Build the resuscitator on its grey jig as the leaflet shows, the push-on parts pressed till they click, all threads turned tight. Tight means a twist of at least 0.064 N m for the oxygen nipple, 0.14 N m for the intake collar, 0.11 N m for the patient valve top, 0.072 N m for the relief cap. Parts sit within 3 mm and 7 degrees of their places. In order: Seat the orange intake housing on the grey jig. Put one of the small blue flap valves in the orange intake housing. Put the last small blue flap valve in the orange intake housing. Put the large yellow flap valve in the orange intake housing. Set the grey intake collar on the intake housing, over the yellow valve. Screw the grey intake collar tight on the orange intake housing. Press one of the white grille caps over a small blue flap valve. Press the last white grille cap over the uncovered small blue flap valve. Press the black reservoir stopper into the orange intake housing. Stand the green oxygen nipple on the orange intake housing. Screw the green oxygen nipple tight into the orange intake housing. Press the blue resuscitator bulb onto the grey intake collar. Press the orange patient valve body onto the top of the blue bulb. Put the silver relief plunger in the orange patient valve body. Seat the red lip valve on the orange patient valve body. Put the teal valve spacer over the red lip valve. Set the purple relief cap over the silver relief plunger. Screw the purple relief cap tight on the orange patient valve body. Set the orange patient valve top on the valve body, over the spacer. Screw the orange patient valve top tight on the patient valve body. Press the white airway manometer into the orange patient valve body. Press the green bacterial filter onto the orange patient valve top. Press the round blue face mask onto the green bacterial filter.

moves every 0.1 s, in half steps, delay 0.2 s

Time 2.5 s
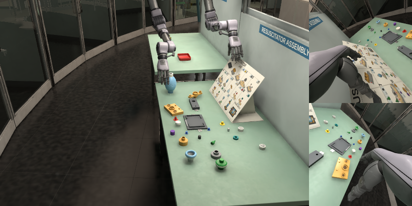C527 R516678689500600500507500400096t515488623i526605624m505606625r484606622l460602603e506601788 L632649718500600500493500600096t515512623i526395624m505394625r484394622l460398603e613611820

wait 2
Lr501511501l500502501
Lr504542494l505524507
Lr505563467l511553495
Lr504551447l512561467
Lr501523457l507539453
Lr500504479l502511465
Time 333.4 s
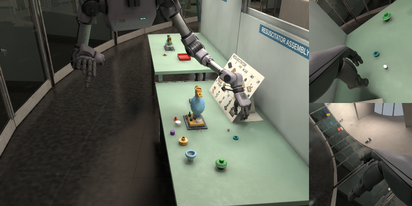C527 R429610525500565424540431440096t515488623i526605624m505606625r484606622l460602603e387628644 L623705609500600499467501594050t515486624i523421625m505421625r489460566l473462559e560621679

hold
hold
hold
hold
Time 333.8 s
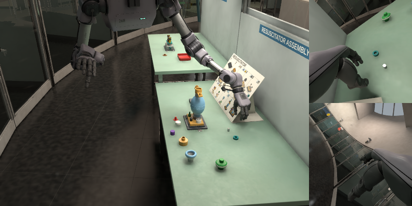C527 R429611526500566424540431440096t515488623i526605624m505606625r484606622l460602603e387628644 L623705610500600499467501594050t515486624i523421625m505421625r489460566l473462559e560621679

L487510494
L475522487
L463532483
L461534480
L462532481
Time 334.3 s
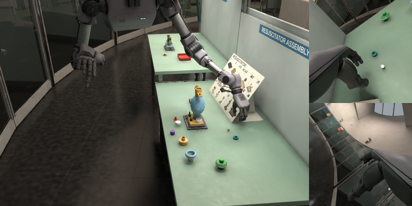C527 R429611526500566424540431440096t515488623i526605624m505606625r484606622l460602603e387628644 L620708608500600499467501594050t515486624i523421625m505421625r489460566l473462559e558622678

L468528483
L475520487
L483514492
L491506496
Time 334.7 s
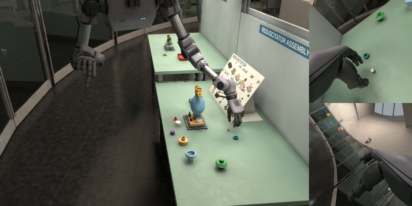C527 R429611526500565424540431440096t515488623i526605624m505606625r484606622l460602603e387628644 L612715604500600499467501594050t515486624i523421625m505421625r489460566l473462559e553625673

L497502499
hold
hold
hold
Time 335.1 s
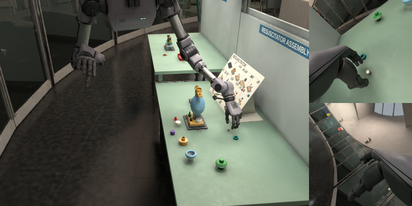C527 R429611526500566424540431440096t515488623i526605624m505606625r484606622l460602603e387628644 L610717603500600499467501594050t515486624i523421625m505421625r489460566l473462559e551626672

hold
hold
L501500502
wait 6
L498502501t500497500i500503500m500503500
L497504499t500495500i500505500m500504500
L497504499m500504500
L499504498t500496500i500505500m500504500
L499504498t500496500i500505500m500504500
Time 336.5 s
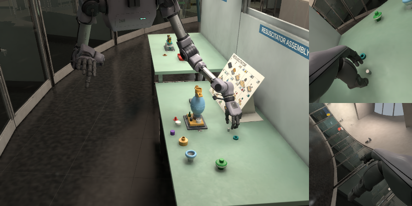C527 R429611526500566424540431440096t515488623i526605624m505606625r484606622l460602603e387628644 L609717604500600499467501594045t515483624i523424625m505423625r489460566l473462559e551626672

L498506497i500505500m500504500
L495512496t500496500i500505500m500504500
L492518498t500496500i500505500m500504500
L492520498t500496500i500505500m500504500
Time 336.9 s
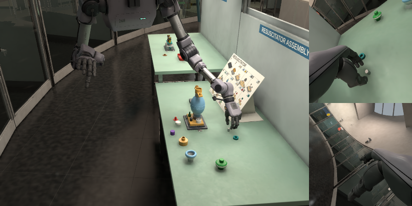C527 R429611526500566424540431440096t515488623i526605624m505606625r484606622l460602603e387628644 L609718603500600499467501594035t515479624i523430625m505428625r489460566l473462559e551626671

L496516498t500496500i500505500m500504500
L502510499t500496500i500505500m500504500
L500508500t500496500i500505500m500504500
Lt500496500i500505500m500504500
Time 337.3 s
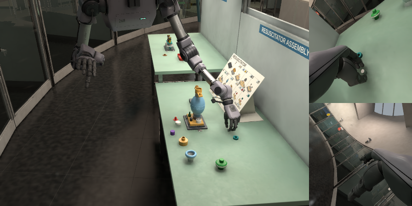C527 R429611526500566424540431440096t515488623i526605624m505606625r484606622l460602603e387628644 L608722602500600499467501594025t515474624i522436625m505433625r489460566l473462559e551625667

L500502500t500496500i500505500m500504500
Lt500496500i499505500m500504500
Lt500495500i499505500m500504500
Lt500495500i499506500m500504500
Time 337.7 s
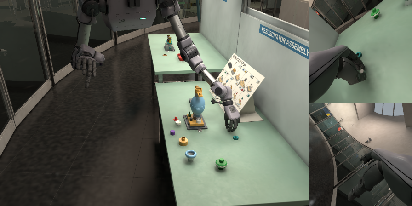C527 R429611526500566424540431440096t515488623i526605624m505606625r484606622l460602603e387628644 L608723602500600499467501594015t515470624i521442625m505438625r489460566l473462559e552625666

L500498500t500501500i500501500m500504501
L498494501i500500499m500504500
L498480501m500505500
L499466503500506500500t500499499m500506499
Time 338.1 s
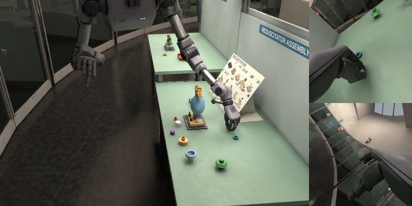C527 R429611526500566424540431440096t515488623i526605624m505606625r484606622l460602603e387628644 L608723602500600499467501594009t515468625i521445627m505443625r489460566l473462559e552625666

L501460513500516500500t501493499i500505499m500501499
L501458523500524500500t501492498i499506499m500500499r500500497l500500498
L496456531500530500500t501491498m500500499
L492458536501534502500i499507498r500500497l500500497
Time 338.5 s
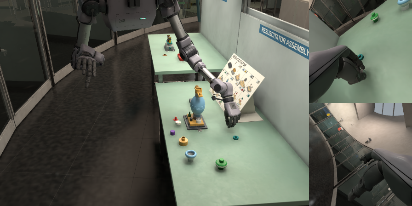C527 R429611526500566424540431440096t515488623i526605624m505606625r484606622l460602603e387628644 L608717604500600500472501596007t515468624i521445626m505448625r489460566l473462559e551626673

L487456539501536502500t501492498i499508497m500502499r500500497
L484456541498536501500t501491498l500500498
L481456541498536501500i499508497r500500497l500500498
L480456539501536502500t502490497r500500497l500500498
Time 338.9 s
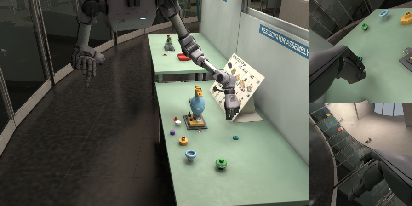C527 R429611526500566424540431440096t515488623i526605624m505606625r484606622l460602603e387628644 L606707611501600500497500600005t514466624i521445626m505447624r489460562l473462556e556623687

L477456538501538502500l500500498
L476458537499536503500r500499497l500499498
L474458538499536503500
L473456536501536502500
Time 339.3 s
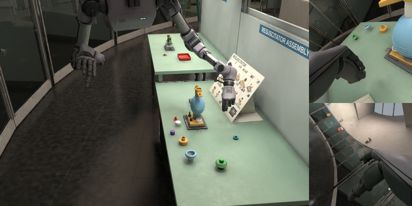C527 R429611526500566424540431440096t515488623i526605624m505606625r484606622l460602603e387628644 L601697620501600500524500597005t514466624i521445626m505448624r489460559l473462554e561617700

L469456534501538502500r500499499l500499498
L468458532501538502500
L469460529499536503500
L467458530499536503500
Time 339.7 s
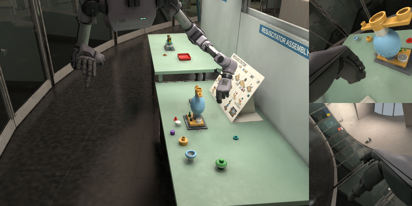C527 R429611526500566424540431440096t515488623i526605624m505606625r484606622l460602603e387628644 L595687628500600500550500586005t514466624i521445626m505448624r488459556l473461552e568608709

L464456530500536500500
L462458526500536500500
L460458523501536502500
L461460520501534502500
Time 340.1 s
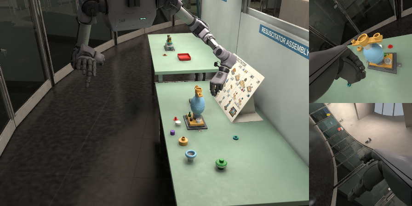C527 R429611526500566424540431440096t515488623i526605624m505606625r484606622l460602603e387628644 L587678635501600500572500569005t514466624i521445626m505448624r488458556l472461551e574598716

L458460520501536502500
L456462521501536502500
L453464516499536503500
L454468513500534500500
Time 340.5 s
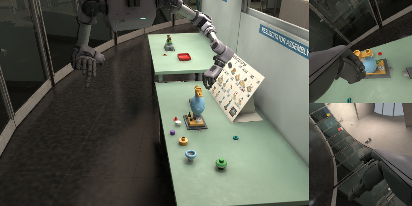C527 R429611526500566424540431440096t515488623i526605624m505606625r484606622l460602603e387628644 L578669639500600500588500547005t514466624i521445626m505448624r488458556l472461551e580589719

L456474509500530500500t503491497i499509496r500499500l500499500
L459482507501526502500
L466492503501522502500
L473502498500518500500
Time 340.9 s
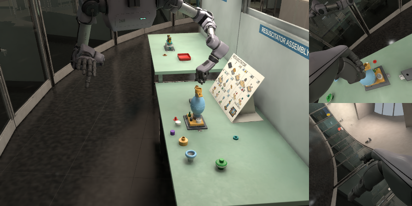C527 R429611526500566424540431440096t515488623i526605624m505606625r484606622l460602603e387628644 L568662642501600500597500523005t514466624i521445626m505448624r488458556l472461551e582584719

L483510496500512500500
L494514499501506502500
L500510500
hold
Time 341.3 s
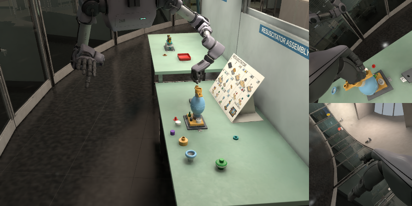C527 R429611526500566424540431440096t515488623i526605624m505606625r484606622l460602603e387628644 L562662643500600500600500509005t515466624i521445626m505448624r488457556l472460551e575594719

hold
hold
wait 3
L499506498503500501500
L496510498506500501500
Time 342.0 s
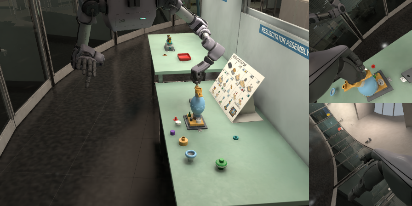C527 R429611526500566424540431440096t515488623i526605624m505606625r484606622l460602603e387628644 L562663643499600500600501509005t515466624i521446626m505448624r488457556l472460551e574597718

L496510498
L500508500
L502510499
L500510500
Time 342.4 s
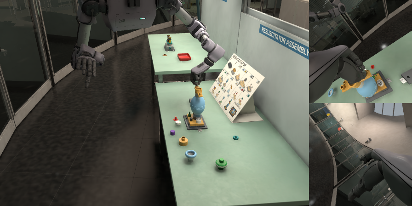C527 R429611526500566424540431440096t515488623i526605624m505606625r484606622l460602603e387628644 L562665642499600503600501509005t515466624i521446626m505448624r488457556l472460551e570601717

L498506501
hold
hold
hold
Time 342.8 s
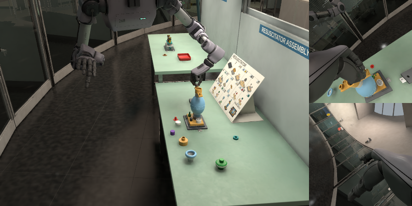C527 R429611526500566424540431440096t515488623i526605624m505606625r484606622l460602603e387628644 L562667642499600503600501509005t515466624i521446626m505448624r488457556l472460551e569603716

Lt501495499i500505499m500501500
Lt500501500i500501500m500501500
Li500499500m500499500
hold
Lt500500499i500499500m500498500
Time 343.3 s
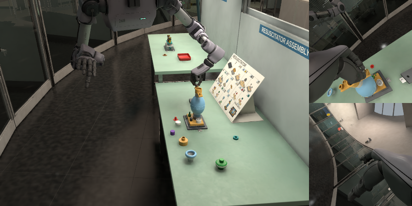C527 R429611526500566424540431440096t515488623i526605624m505606625r484606622l460602603e387628644 L562667642499600503600501509006t515468624i521445626m505448624r488457556l472460551e569603716

Lt500501500i500499500m500498500
Lt500505500i501495499m500494500
Lt500508500i501489499m500488500r500502504l500501504
Lt500509500i501488499m500486501r500501505
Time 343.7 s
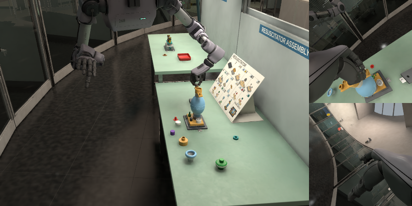C527 R429611526500566424540431440096t515488623i526605624m505606625r484606622l460602603e387628644 L562667642499600503600501509009t515469624i521443626m505446624r488457556l472460551e569603716

Lt500505500i501491500r500501505l500501504
Lr500501506l500501504
Lt501499500l500501504
L500498500r500501504
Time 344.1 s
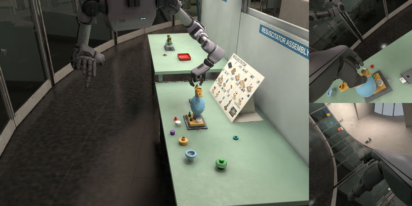C527 R429611526500566424540431440096t515488623i526605624m505606625r484606622l460602603e387628644 L562667642499600503600501509031t514477624i522431625m505432625r488459561l473461555e569603716

L500494500l500501502
L500484500
L499470503500496500500
L490478514500488500500
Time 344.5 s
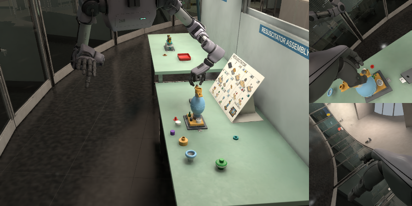C527 R429611526500566424540431440096t515488623i526605624m505606625r484606622l460602603e387628644 L562666642499600503600501509030t515476624i523430625m505431625r489460566l473462559e569603716

L475504528500480500500
L462534534498472501500
L458554531498468501500
L457568522499466498500
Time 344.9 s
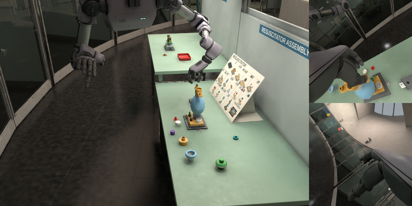C527 R429611526500566424540431440096t515488623i526605624m505606625r484606622l460602603e387628644 L558664646499600503598500520030t515476624i523430625m505431625r489460566l473463559e576591721

L456572514499464498500
L459574507497464499500
L462576503499464498500
L463576495499464498500
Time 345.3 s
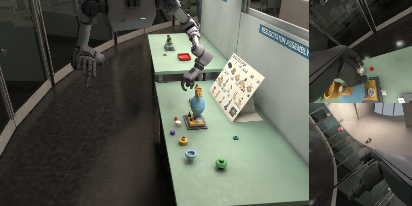C527 R429611526500566424540431440096t515488623i526605624m505606625r484606622l460602603e387628644 L549679651498600502589501545030t515476624i523430625m505431625r489460566l473463559e560599731

L462576489499464498500
L465576482499464498500
L466572477499464498500
L468568473499466498500
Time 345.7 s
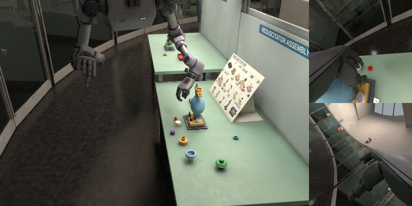C527 R429611526500566424540431440096t515488623i526605624m505606625r484606622l460602603e387628644 L541696649499600501573501568030t515476624i523430625m505431625r489460566l473463559e535612731

L473560469499470498500
L479548471499474498500
L485538472501478497500
L488528477501484497500
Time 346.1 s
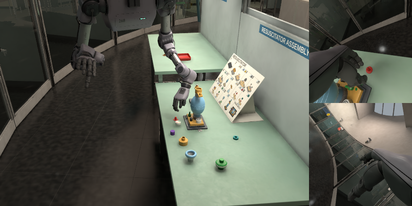C527 R429611526500565424540431440096t515488623i526605624m505606625r484606622l460602603e387628644 L534710643499600500554501584030t515476624i523430625m505431625r489460566l473463559e517620723

L493518481500488500500
L497512488500492500500
hold
L499500498
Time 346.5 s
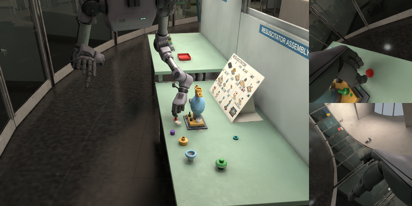C527 R429611526500565424540431440096t515488623i526605624m505606625r484606622l460602603e387628644 L532716638500600500544500590030t515476624i523430625m505431625r489460566l473463559e509624716

hold
hold
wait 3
L497514502t500498500i500503500m500503500
L495526503t500496500i500504500m500504500
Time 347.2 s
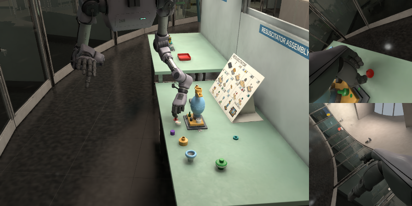C527 R429611526500566424540431440096t515488623i526605624m505606625r484606622l460602603e387628644 L532716638500600500543500590030t515476624i523430625m505431625r489460566l473463559e509624715

L494524502m500504500
L494520502i500504500m500504500
L497516502t500497500i500504500m500504500
L498510501i500504500m500504500
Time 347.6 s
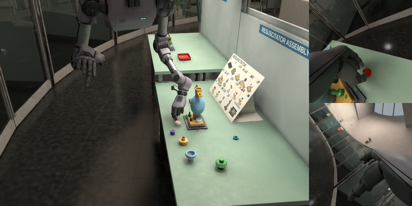C527 R429611526500565424540431440096t515488623i526605624m505606625r484606622l460602603e387628644 L531721638500600500543500590023t515473624i522434625m505435625r489460566l473463559e508625714

L500506500t500497500i500504500m500504500
Lt500497500i500504500m500504500
Lt500497500i500504500m500505500
Lt500497500i500504500m500505500
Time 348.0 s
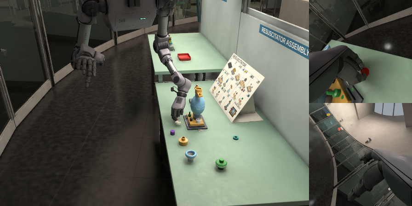C527 R429611526500566424540431440096t515488623i526605624m505606625r484606622l460602603e387628644 L530723639500600500543500590016t515470624i522439625m505440625r489460566l473463559e508625712

Lt499497500i500505500m500505500
Lt500501500i500501500m500505500
Lt500499500i500501500m500501500
Lt501495499i500502499m500501499r500500499l500500499
